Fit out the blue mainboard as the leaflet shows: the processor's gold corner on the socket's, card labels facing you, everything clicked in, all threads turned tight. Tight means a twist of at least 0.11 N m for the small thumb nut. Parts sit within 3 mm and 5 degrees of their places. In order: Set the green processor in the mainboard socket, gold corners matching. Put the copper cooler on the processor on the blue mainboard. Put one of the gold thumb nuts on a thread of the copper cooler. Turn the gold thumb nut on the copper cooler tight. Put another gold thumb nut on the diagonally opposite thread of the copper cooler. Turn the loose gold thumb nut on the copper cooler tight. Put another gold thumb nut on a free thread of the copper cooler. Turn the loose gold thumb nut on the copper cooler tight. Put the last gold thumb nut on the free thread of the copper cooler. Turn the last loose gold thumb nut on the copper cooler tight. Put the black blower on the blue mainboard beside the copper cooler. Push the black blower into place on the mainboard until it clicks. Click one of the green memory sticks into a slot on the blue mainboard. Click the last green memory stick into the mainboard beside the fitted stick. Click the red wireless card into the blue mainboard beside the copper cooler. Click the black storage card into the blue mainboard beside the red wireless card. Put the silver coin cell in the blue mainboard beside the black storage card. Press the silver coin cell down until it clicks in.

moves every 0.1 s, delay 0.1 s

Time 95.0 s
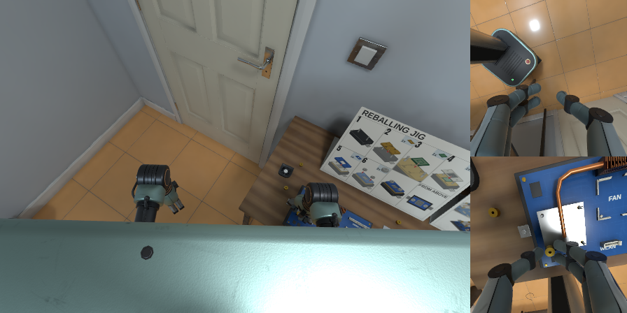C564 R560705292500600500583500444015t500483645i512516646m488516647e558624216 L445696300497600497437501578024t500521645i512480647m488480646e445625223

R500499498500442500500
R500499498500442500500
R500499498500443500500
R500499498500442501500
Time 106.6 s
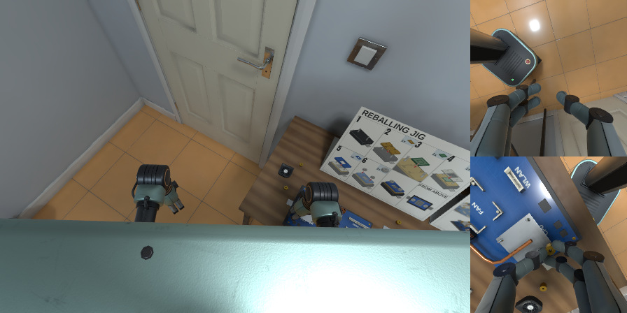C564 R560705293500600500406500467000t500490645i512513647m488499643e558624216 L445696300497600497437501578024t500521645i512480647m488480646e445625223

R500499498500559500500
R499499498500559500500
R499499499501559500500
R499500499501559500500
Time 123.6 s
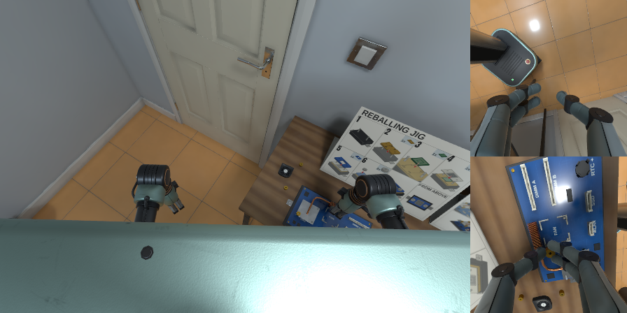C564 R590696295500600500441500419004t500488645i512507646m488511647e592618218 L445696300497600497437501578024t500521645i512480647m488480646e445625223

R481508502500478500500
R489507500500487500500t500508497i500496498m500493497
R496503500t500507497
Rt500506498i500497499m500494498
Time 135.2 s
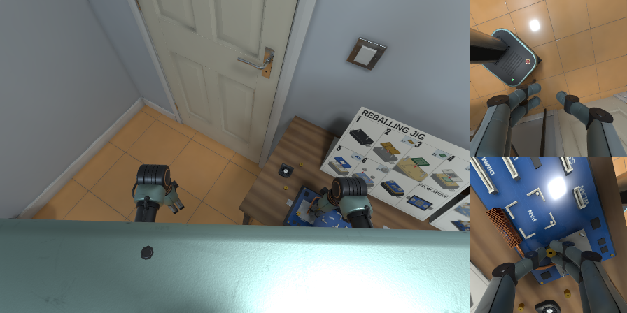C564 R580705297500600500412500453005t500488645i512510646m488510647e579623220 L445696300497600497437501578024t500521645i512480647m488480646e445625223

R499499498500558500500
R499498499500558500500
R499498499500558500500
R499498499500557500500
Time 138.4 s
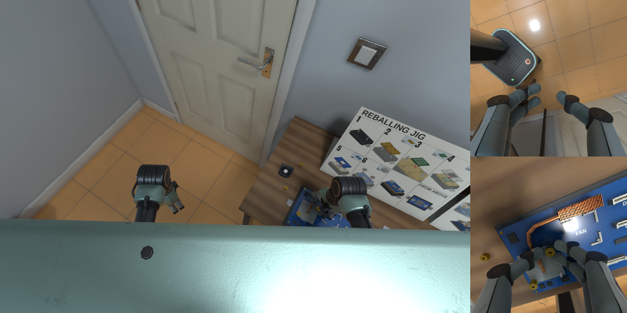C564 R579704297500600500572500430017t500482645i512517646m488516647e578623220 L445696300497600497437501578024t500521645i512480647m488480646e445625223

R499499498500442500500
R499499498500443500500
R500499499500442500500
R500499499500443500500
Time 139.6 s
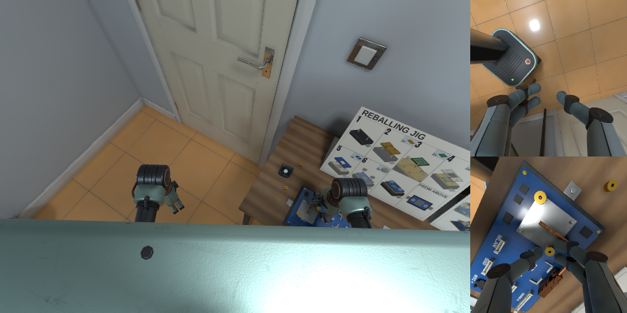C564 R580704296500600500477500597017t500482645i512517646m488516647e578623219 L445696300497600497437501578024t500521645i512480647m488480646e445625223

R501499500500442500500
R500499500500443500500
R500499500500442500500
R500499501500442500500
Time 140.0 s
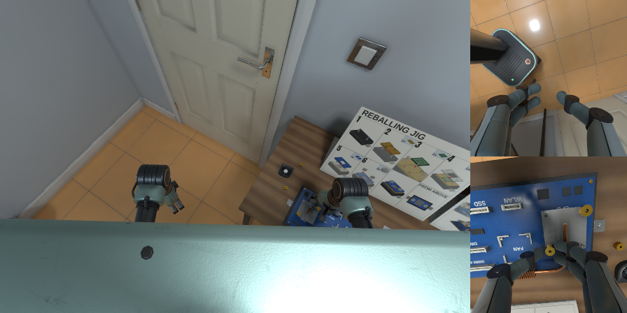C564 R580704296500600500412500547017t500482645i512517646m488516647e579623220 L445696300497600497437501578024t500521645i512480647m488480646e445625223

R500499501500443499500
R500500500500443499500
R499500500500443500500
R499501500500443500500
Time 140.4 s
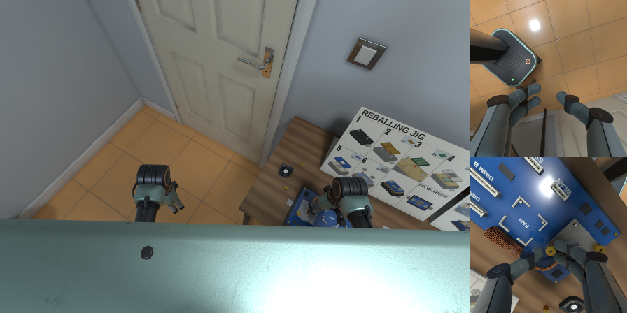C564 R580704296501600500407501464017t500482645i512517646m488516647e579623220 L445696300497600497437501578024t500521645i512480647m488480646e445625223

R499501500500443500500
R498501500500445500500
R499500500500463500500
R499500499500484500500
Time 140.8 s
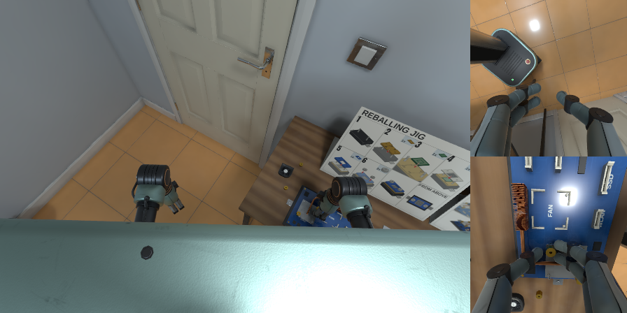C564 R580705297500600500465500406017t500482645i512517646m488516647e578623221 L445696300497600497437501578024t500521645i512480647m488480646e445625223

hold
R500499499
Rt500501500i500498500m500497500
Rt500504500i500496500m500495500
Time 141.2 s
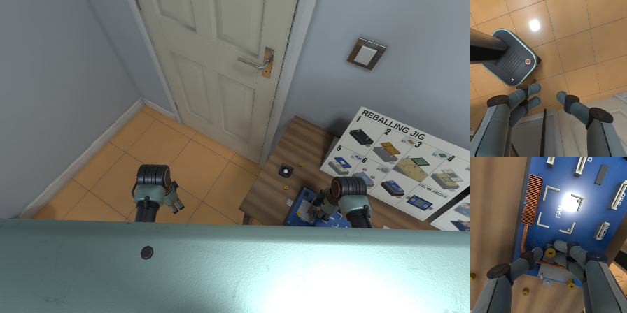C564 R580705297500600500478500402017t500482645i512517646m488516647e578623221 L445696300497600497437501578024t500521645i512480647m488480646e445625223

Rm500495500
Rt500504501i500496501m500495500
Rt500504500i500496500m500500499
Rt500504500i500495500m500500499
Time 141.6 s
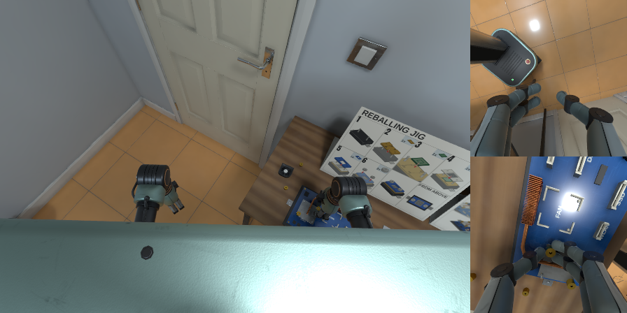C564 R580705297500600500478500402008t500487645i512512647m488512647e578623221 L445696300497600497437501578024t500521645i512480647m488480646e445625223

Rt500501500i500497500
Rt500503499i500497499m500495499
Rt500506497i500495497m500492498
hold
R500499499500501500500t500507497i500494498
R500499499500519500500i500495498
R500499499500542500500
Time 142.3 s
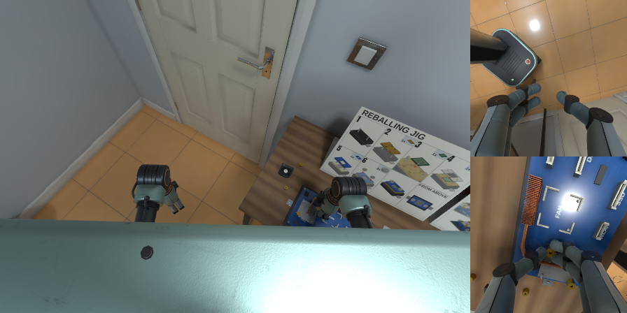C564 R580705297500600500477500403005t500489645i512510646m488511647e578623221 L445696300497600497437501578024t500521645i512480647m488480646e445625223

R500499499500555500500
R500499499500556500500t500508497i500494498m500493498
R500499499500557500500t500509496m500492497
R500499498500558500500i500493497
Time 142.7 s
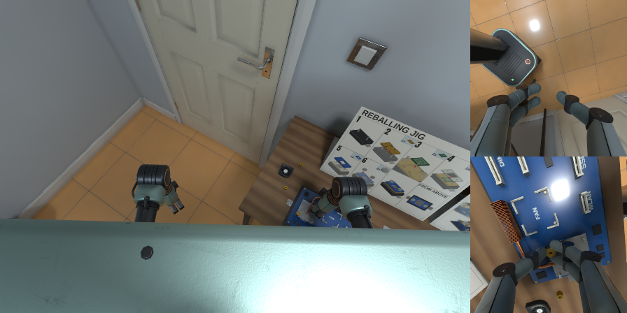C564 R580705297500600500419500441005t500489645i512510646m488511647e578623221 L445696300497600497437501578024t500521645i512480647m488480646e445625223

R500499498500558499500
R499499499500558499500
R499499499500557500500
R499499499501557500500
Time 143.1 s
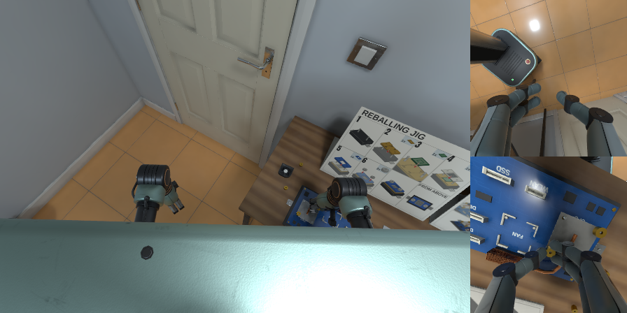C564 R580705296501600500403501523004t500489645i512510646m488510647e578623220 L445696300497600497437501578024t500521645i512480647m488480646e445625223

R499499499501558500500
R499499499500558500500
R499499500500557500500
R499499500500558500500
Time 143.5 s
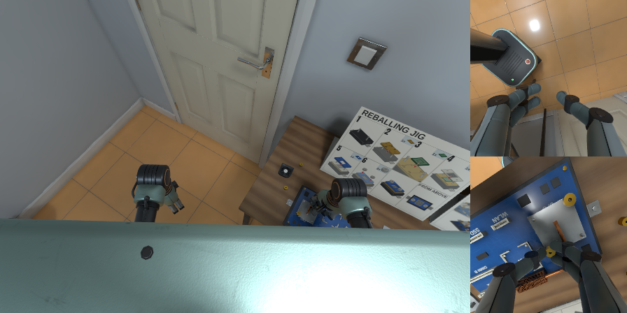C564 R580705296500600500452500588004t500489645i512510646m488510646e578623220 L445696300497600497437501578024t500521645i512480647m488480646e445625223

R499499500500558500500
R499499500500558500500
R499499501500557500500
R499499501500559500500
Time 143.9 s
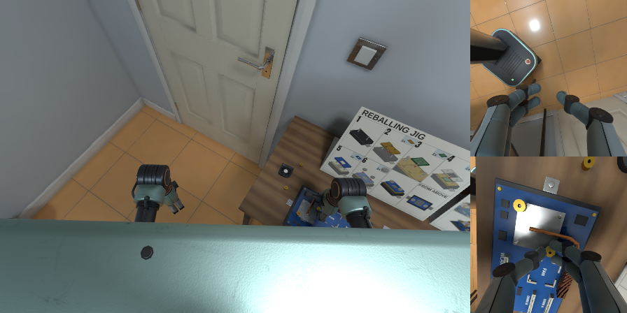C564 R579705296500600499535501594004t500488645i512509646m488510646e578623220 L445696300497600497437501578024t500521645i512480647m488480646e445625223

R499499501500558500500
R499499501501558500500
R500499501501557500500
R500499501500558500500
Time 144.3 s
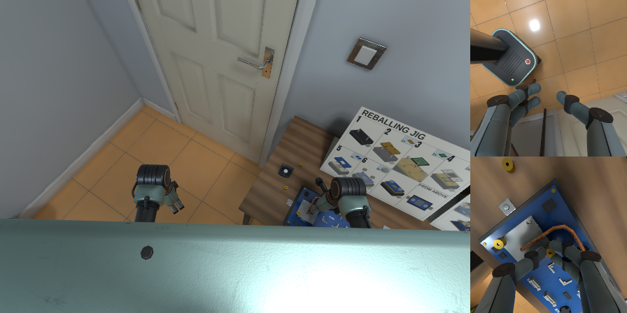C564 R579705296499600500594501535004t500488645i512509646m488510646e578623220 L445696300497600497437501578024t500521645i512480647m488480646e445625223

R500499501500557500500
R500499501500557500500t500510496i500495498
R500499501500557500500
R501499500500559500500
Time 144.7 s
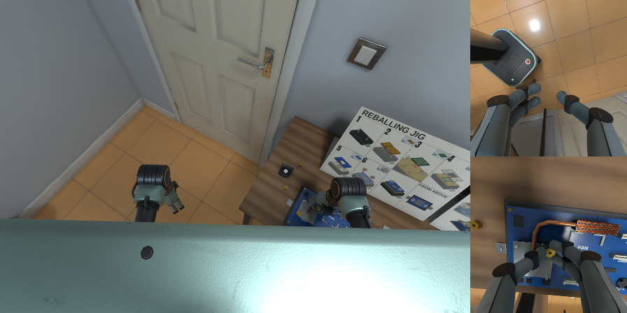C564 R579705296499600500588501453004t500488645i512509646m488510646e578623221 L445696300497600497437501578024t500521645i512480647m488480646e445625223

R501499500500559500500
R501499500500546500500t500505498i500497499m500496499
R501499500500523500500t500499500i500499500m500499500
Rt500498500i500501500m500501500
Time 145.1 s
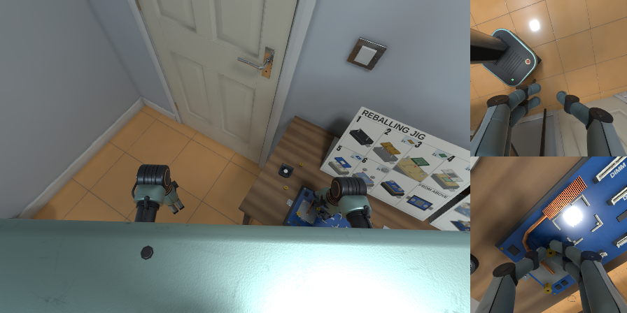C564 R579705297499600500528501404004t500489645i512510646m488511647e578623221 L445696300497600497437501578024t500521645i512480647m488480646e445625223

Rt500497500i500503500m500502500
Rt500497500i500504500m500504500
hold
Rm500502499
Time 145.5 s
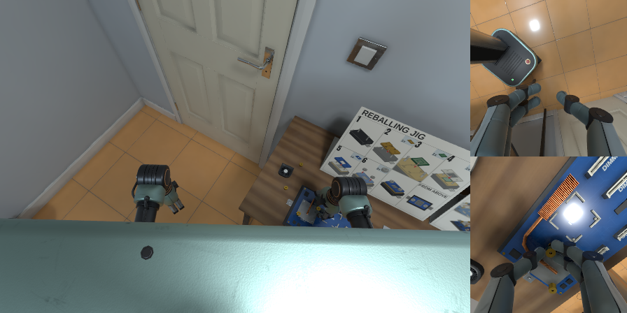C564 R579705297499600501523501403010t500486645i512513647m488514647e578623221 L445696300497600497437501578024t500521645i512480647m488480646e445625223

hold
R499499498500487500500t500499500i500501500
R498497498500465500500i500501500
R498497498500449500500t500499500i500501500
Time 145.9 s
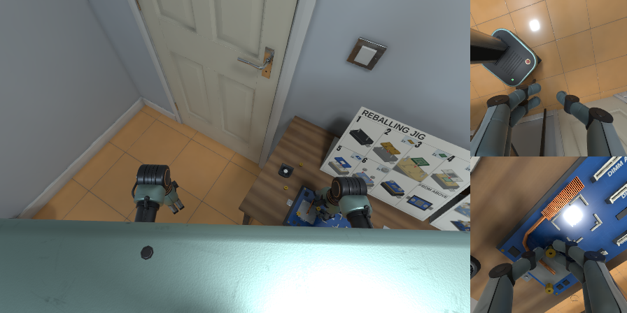C564 R579705297499600500537501407014t500484645i512515647m488515646e578623221 L445696300497600497437501578024t500521645i512480647m488480646e445625223

R499498499500443499500
R499499499500442500500
R499499498500442500500
R500499498500441500500
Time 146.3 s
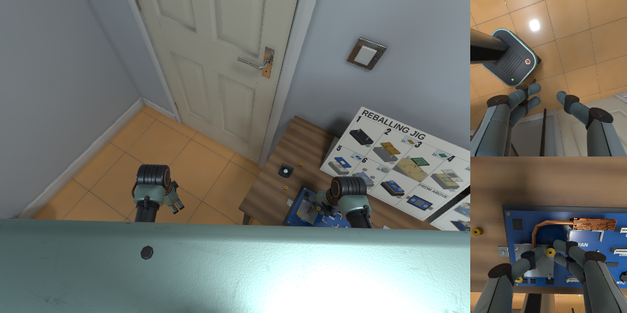C564 R579704297499600500593500464015t500483645i512516647m488515646e578623220 L445696300497600497437501578024t500521645i512480647m488480646e445625223

R500499498500442500500
R500499499500443500500
R500499498500442500500
R500499498500443500500
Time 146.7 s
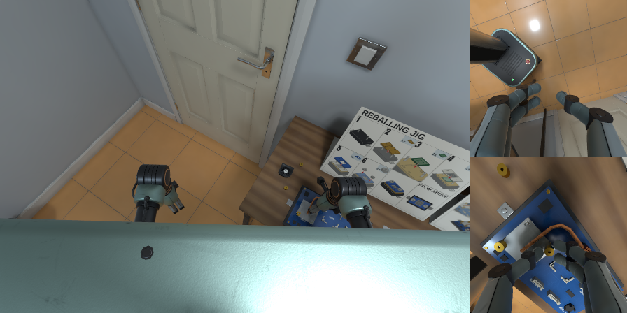C564 R579704296500600500588500548015t500483645i512516647m488515646e578623220 L445696300497600497437501578024t500521645i512480647m488480646e445625223

R500499499500443500500
R501499499500441500500
R501499499500442500500
R501500499500442500500
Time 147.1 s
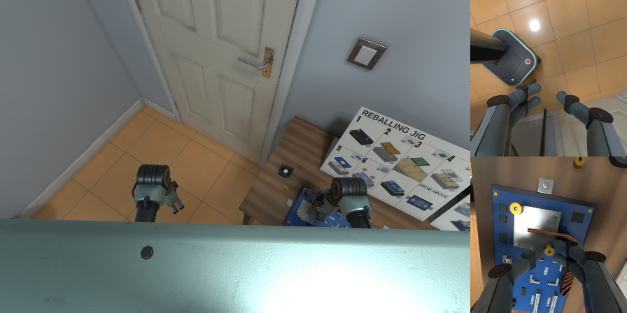C564 R579704296500600499522500598015t500483645i512516647m488515646e578623220 L445696300497600497437501578024t500521645i512480647m488480646e445625223

R501500500500443500500
R501499500500443500500
R500499500500441500500
R500499500500442500500
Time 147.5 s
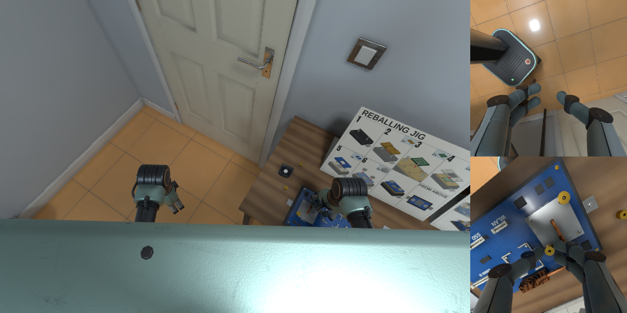C564 R580704296500600500441500581015t500483645i512516647m488515646e578623220 L445696300497600497437501578024t500521645i512480647m488480646e445625223

R500499500500442500500
R500499500500442500500
R500499500500443500500
R500499501500442500500
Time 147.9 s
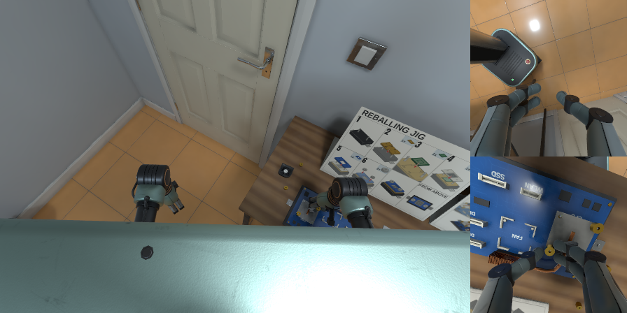C564 R580704296500600500400500508015t500483645i512516647m488515646e579623220 L445696300497600497437501578024t500521645i512480647m488480646e445625223

R500500501500443500500
R499501500500442500500
R499501500500442500500
R499501500500442500500
